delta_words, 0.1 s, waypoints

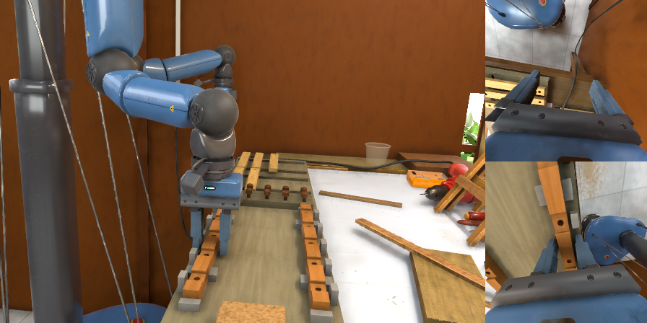R -41 303 648, 0 100 0, -100 0 9, 35. L -62 212 1436, 0 100 -1, 9 1 100, 94. Base. Camera 349, 1 24 97, 100 -4 0

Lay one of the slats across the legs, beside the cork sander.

R right 1 up 32 away 5 tipaway 0 L right 0 B500500500
